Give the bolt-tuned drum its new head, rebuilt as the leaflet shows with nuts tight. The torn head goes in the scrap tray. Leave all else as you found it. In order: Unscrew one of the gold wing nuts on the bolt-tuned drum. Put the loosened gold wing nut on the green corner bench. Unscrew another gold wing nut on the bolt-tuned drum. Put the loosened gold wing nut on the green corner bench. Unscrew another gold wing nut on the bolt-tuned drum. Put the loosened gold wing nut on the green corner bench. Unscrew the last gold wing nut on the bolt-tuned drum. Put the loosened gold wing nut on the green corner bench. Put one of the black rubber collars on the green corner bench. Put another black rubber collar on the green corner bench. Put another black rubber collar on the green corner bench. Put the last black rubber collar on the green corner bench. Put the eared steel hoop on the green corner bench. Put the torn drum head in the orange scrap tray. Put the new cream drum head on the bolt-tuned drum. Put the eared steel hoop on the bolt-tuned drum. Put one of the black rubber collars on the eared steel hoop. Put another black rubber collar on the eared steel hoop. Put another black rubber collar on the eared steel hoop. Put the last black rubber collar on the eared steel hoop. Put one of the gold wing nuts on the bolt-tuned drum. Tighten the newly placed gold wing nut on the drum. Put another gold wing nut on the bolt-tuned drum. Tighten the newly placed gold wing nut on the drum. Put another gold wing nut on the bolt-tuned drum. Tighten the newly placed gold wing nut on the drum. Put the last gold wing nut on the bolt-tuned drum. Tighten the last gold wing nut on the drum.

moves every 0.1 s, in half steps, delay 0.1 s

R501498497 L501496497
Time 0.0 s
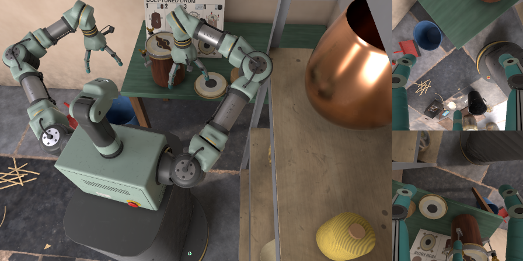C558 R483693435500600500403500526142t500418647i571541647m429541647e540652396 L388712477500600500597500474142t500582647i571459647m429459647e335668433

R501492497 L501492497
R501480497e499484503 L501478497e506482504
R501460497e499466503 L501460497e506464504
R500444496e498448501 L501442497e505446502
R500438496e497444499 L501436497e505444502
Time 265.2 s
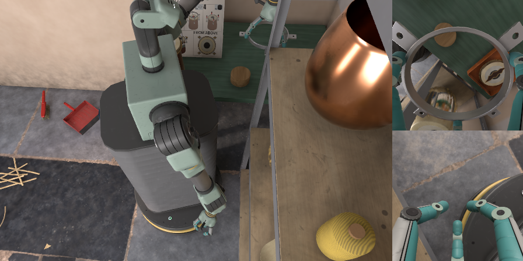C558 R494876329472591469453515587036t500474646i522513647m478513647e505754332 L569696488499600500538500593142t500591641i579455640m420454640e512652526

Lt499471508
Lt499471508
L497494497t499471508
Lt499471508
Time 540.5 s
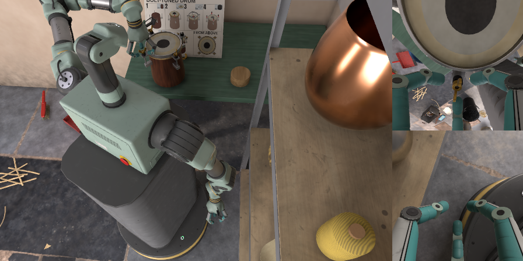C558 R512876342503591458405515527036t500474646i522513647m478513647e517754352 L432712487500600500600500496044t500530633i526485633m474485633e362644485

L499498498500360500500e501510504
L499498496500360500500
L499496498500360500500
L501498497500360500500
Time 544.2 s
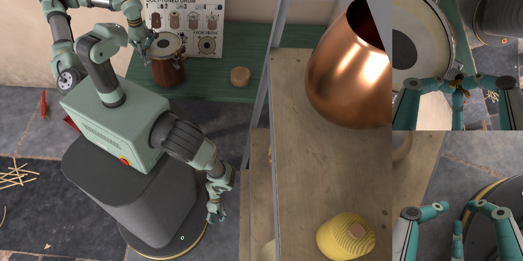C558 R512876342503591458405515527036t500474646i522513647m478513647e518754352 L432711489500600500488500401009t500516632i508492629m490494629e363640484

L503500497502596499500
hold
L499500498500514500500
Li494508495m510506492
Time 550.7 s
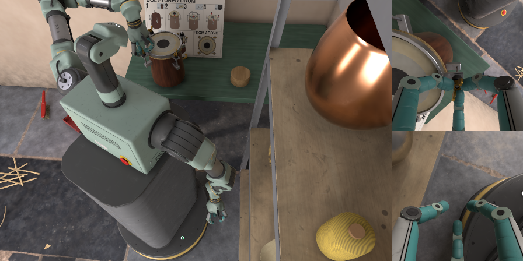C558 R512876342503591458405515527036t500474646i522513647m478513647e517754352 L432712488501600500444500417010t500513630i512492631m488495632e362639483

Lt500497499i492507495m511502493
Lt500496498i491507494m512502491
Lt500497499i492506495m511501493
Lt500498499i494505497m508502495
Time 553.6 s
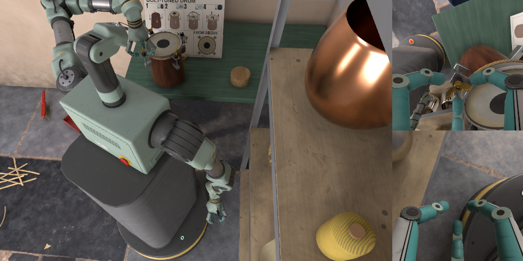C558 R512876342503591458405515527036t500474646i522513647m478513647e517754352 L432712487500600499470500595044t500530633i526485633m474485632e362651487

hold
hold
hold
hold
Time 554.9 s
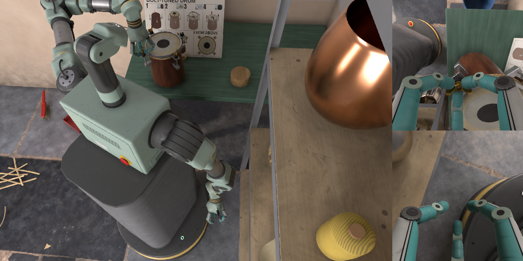C558 R512876342503591458405515527036t500474646i522513647m478513647e517754352 L431712487500600499470501596012t500515633i510494632m487493633e361650486

L502498499502624499500t500494494i490506491m512507490
L502496499502626499500t500495496i492504495m511506493
L502496499502626499500
L502496499500626500500t500494496i491503494m512506492
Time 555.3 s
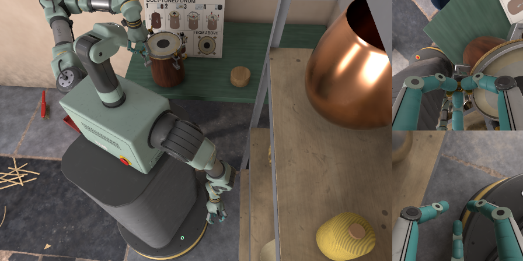C558 R512876342503591458405515527036t500474646i522513647m478513647e517754352 L431712488500600500544500590010t500515632i509496631m488493632e362648486

L504496499500626500500t500493495i490504493m512507491e503480497
L504496499500626500500
L504496499502628499500t500494496i491503494m512506492
L503496497502628499500
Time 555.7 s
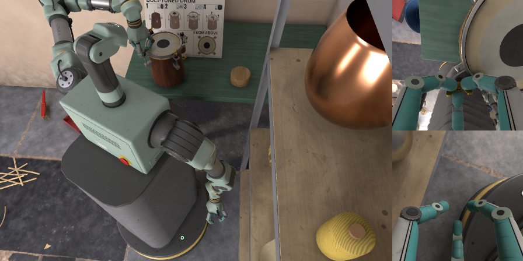C558 R512876342503591458405515527036t500474646i522513647m478513647e517754352 L431712488500600500594500535010t500515632i509496631m487493632e362645485

L503496497502626499500
L503496497500618500500t500495496m511506493
L502496495500612500500i492503495
L502496495500606500500i492502495
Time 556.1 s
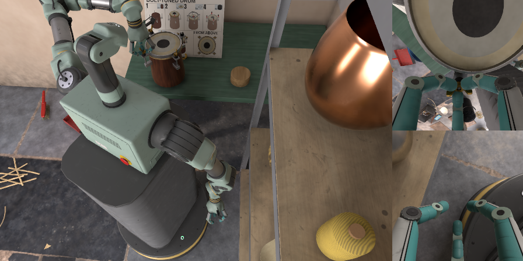C558 R512876342503591458405515527036t500474646i522513647m478513647e518754352 L432712488500600500593500464010t500515632i509496631m487493632e362644485

L502496495500604500500m510506493e506484498
L502496493500604500500
L502496493500604500500
L500496494500604500500
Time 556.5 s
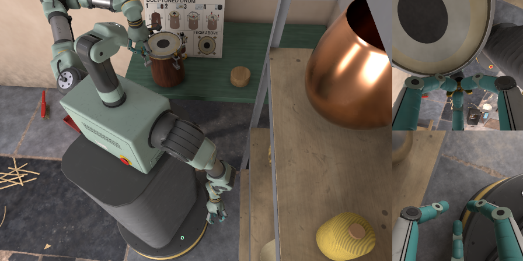C558 R512876342503591458405515527036t500474646i522513647m478513647e517754352 L432712488500600500554500416010t500515632i509495631m487493632e363641484

L500496494500604500500i493504495
L500496494500604500500
L497496492500600500500
L497496492500570500500
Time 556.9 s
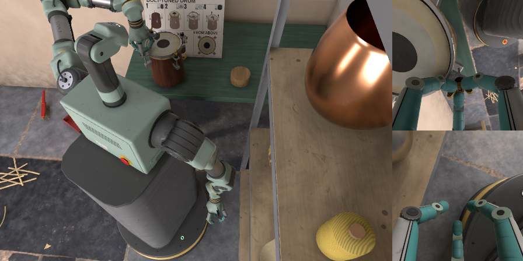C558 R512876342503591458405515527036t500474646i522513647m478513647e517754352 L433712488500600500495500400010t500515632i507495630m486494632e364640484

L496496495
hold
hold
hold
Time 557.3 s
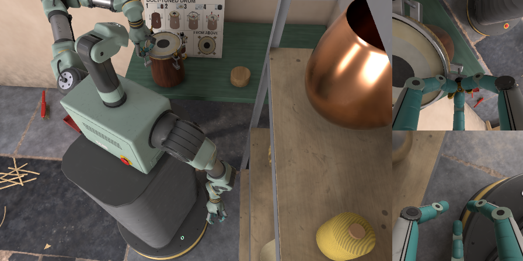C558 R512876342503591458405515527036t500474646i522513647m478513647e517754352 L433712488500600500480500402010t500515632i507495630m485495632e364640484

L494496496500530500500
L494496496500554500500
L494496496500554500500
hold
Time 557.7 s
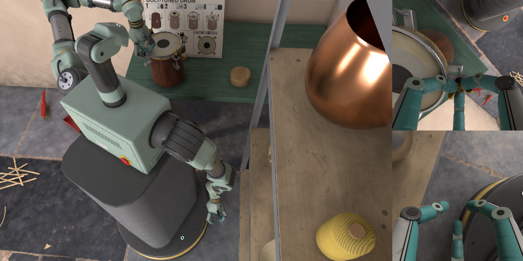C558 R512876342503591458405515527036t500474646i522513647m478513647e517754352 L433712487500600500458500409010t500515632i507495630m485495633e364639484

hold
Lt500495496
hold
L495496498497506499500m513504493
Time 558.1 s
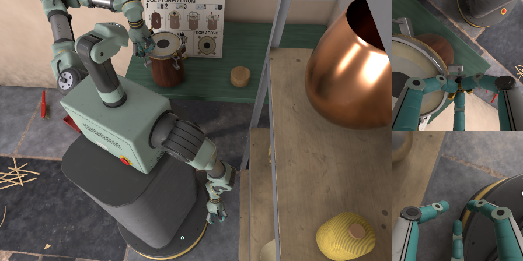C558 R512876342503591458405515527036t500474646i522513647m478513647e517754352 L433712487500600500455500411010t500515632i507495630m485495633e364639484

L495496498498530501500
L495496498500552500500e501490497
L495496498500548500500
hold
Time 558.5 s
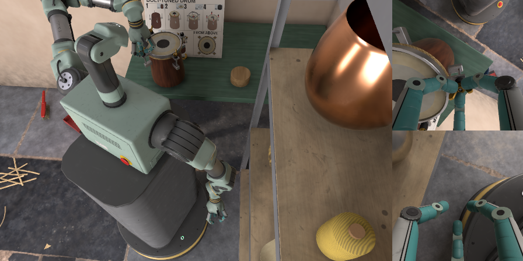C558 R512876342503591458405515527036t500474646i522513647m478513647e517754352 L433712487500600500436500423010t500515632i506496629m484495633e364638484

Lt500496496i497503497
L496496500500504500500t500496497m513503493
hold
Lm514503492
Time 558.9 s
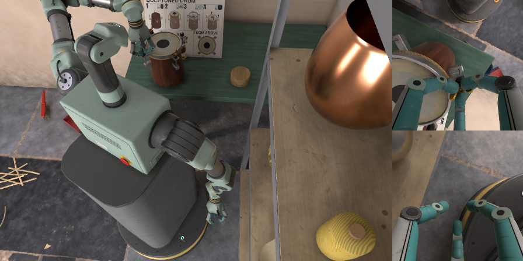C558 R512876342503591458405515527036t500474646i522513647m478513647e517754352 L433712487500600500433500425010t500515632i506496629m483495633e364638484

Lm513504493
Lt500500499i503499500m508501495
Lt500509501i513494503m498496498
Lt500514501i519489504m491492499
Lt500515501i517490503m490491500
Lt500513501m492492500
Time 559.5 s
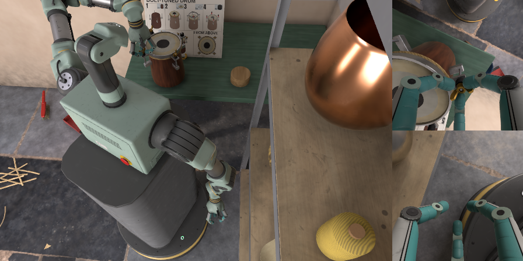C558 R512876342503591458405515527036t500474646i522513647m478513647e517754352 L433712487500600500433500426029t500523632i518489632m479491632e364638484

L496496500t500508500m497496500
Lt500501500m500498500
Lt500498500
Lt500497500
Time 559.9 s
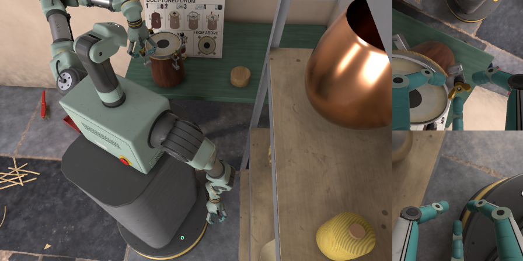C558 R512876342503591458405515527036t500474646i522513647m478513647e517754352 L432712487500600500433500426046t500533633i525485632m474485632e364638483

L499496498t500498500
hold
L499492498
L499474496
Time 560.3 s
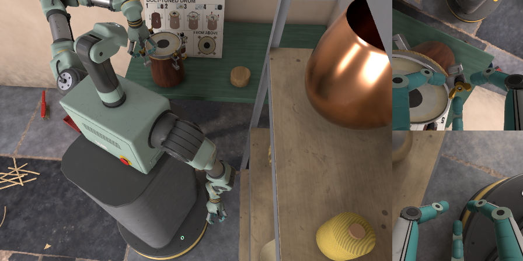C558 R512876342503591458405515527036t500474646i522513647m478513647e517754352 L432711487500600500433500426044t500530633i526485632m474485632e364638483

L501452497500494500500
L501442502500460500500
L503444509500422500500
L503456520500392500500
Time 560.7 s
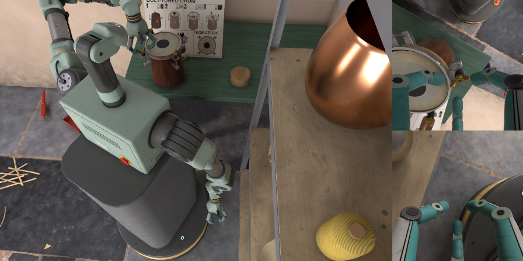C558 R512876342503591458405515527036t500474646i522513647m478513647e517754352 L433703488500600500449500414044t500530633i526485632m474485632e363634482

L505466532500380500500
L506476538500376500500e513494501
L505484543500376500500
L506490545500376500500
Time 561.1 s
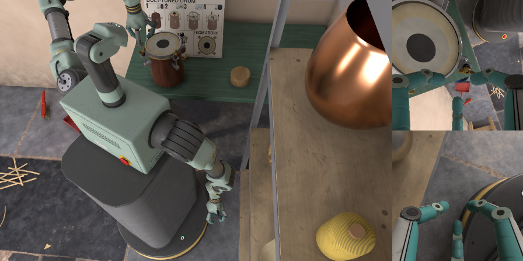C558 R512876342503591458405515527036t500474646i522513647m478513647e517754352 L434699495500600500520500402044t500530633i526485632m474485632e364633482

L506492545500376500500
L508494544502376499500
L506496545501376502500
L508496544503376501500
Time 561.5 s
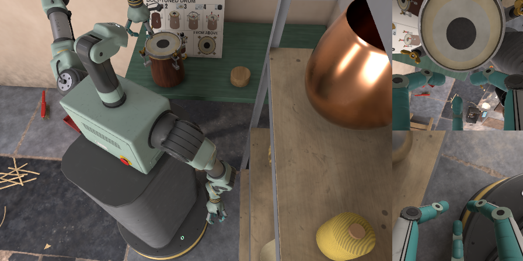C558 R512876342503591458405515527036t500474646i522513647m478513647e517754352 L435698503500600500581500442044t500530633i526485632m474485632e367635483

L508496546500374500500
L508496544502374499500
L507496547502374499500e524504508
L506496545500376500500
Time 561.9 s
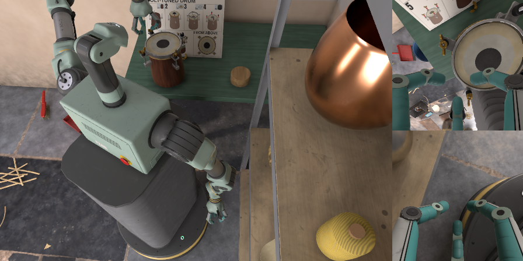C558 R512876342503591458405515527036t500474646i522513647m478513647e517754352 L436698511500600500599500514044t500530633i526485632m474485632e371636485

L506498545500376500500
L508502544500376500500
L508506544501376502500
L506514540501376502500
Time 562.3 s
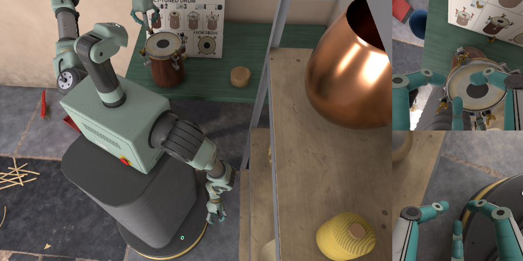C558 R512876342503591458405515527036t500474646i522513647m478513647e517754352 L437698520500600499563501578044t500530633i526485632m474485632e375638487

L506522534503380501500
L504530522502398499500
L502532510502422499500
L499522503500454500500
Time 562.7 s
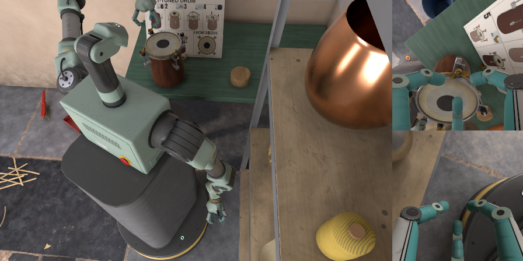C558 R512876342503591458405515527036t500474646i522513647m478513647e517754352 L438703525500600500504500600044t500530633i526485632m474485632e378642489

hold
L499500498500494500500
hold
hold
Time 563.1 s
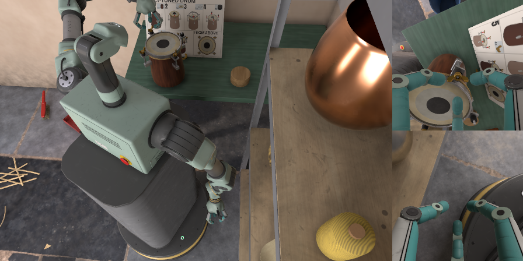C558 R512876342503591458405515527036t500474646i522513647m478513647e517754352 L438705525499600499494501600044t500530633i526485632m474485632e378643489

L499512498502504499500t500495500i497502500m503502500
L499526498502506499500t500487500i490506500m510506500
L499538498m510506500
L499534498t500490500i490506500m510506500
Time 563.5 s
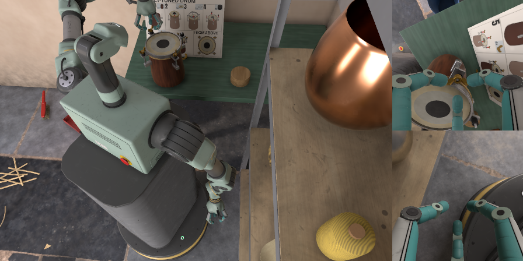C558 R512876342503591458405515527036t500474646i522513647m478513647e517754352 L438709525500600500496500600026t500520633i519489633m481489633e377645489

L499522496t500502499i499501499m501501499
L498510494t500496496i491505494m509505494
Lt500492494i487508490m513508490
L499496496t500493496i489506494m510506494
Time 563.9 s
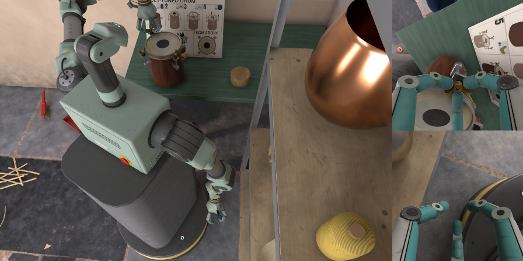C558 R512876342503591458405515527036t500474646i522513647m478513647e517754352 L437712525500600500497500600013t500516630i512494630m488493629e377647490

Lt500494497i491505494m508505495
L499494498500508500500t500493496i489505493m511506494
L500496500500544500500t500491494i487506490m513507491
L500496500500586500500
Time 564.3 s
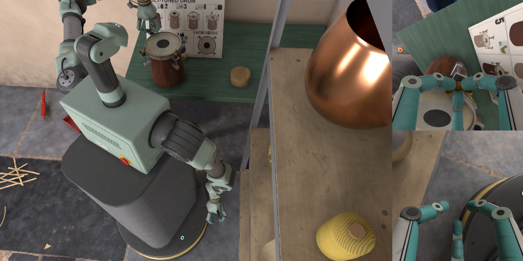C558 R512876342503591458405515527036t500474646i522513647m478513647e517754352 L437712525500600500503500600011t500515631i511494631m488494630e376647490

L500496500500610500500
L500496500500612500500t500490493i486508488m515508489
L502496499500606500500t500491494i487507489m514507490
L502496499502604499500i488507490
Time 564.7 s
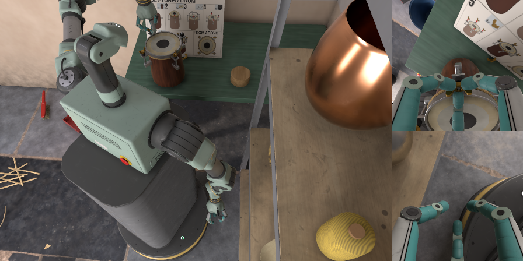C558 R512876342503591458405515527036t500474646i522513647m478513647e517754352 L437712525500600499563500578011t500515631i510494631m487494630e377646490

L502496499502604499500t500490493i487508488m516507489
L504496499502606499500t500489492i486509486m517508487
L504496499501606502500i486509486
L503496497501606502500
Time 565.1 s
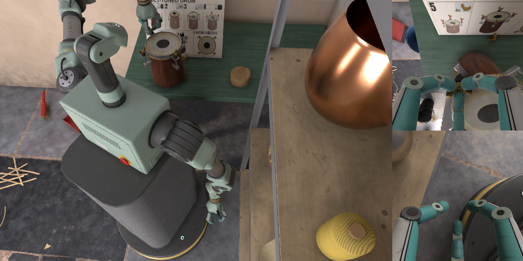C558 R512876342503591458405515527036t500474646i522513647m478513647e517754352 L437712526500600500597500526011t500514631i509494630m486495630e377645489

L503494497500604500500t500490492i487508487m517507488
L503494497502600499500
L502494495502570499500
L502494493502538499500t500490493i490508488m518506489
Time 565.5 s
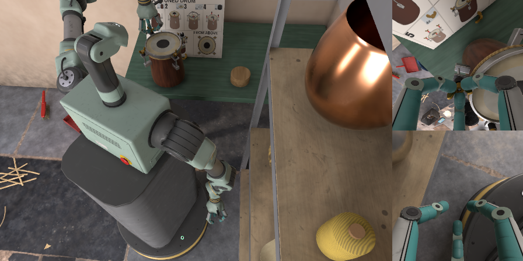C558 R512876342503591458405515527036t500474646i522513647m478513647e517754352 L438712526500600500595500469011t500514631i507493630m484495630e378644489

hold
hold
hold
L502494493502530499500
L502494493502554499500
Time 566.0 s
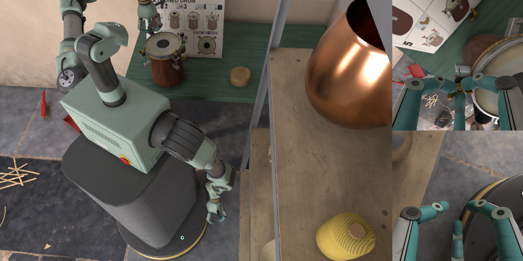C558 R512876342503591458405515527036t500474646i522513647m478513647e517754352 L438712526500600499593500464011t500514631i507493630m484495630e378644489

L502494493502552499500
L499496492500530500500t500491493i491508491m518506489
L499496492i492507491m518505489
hold
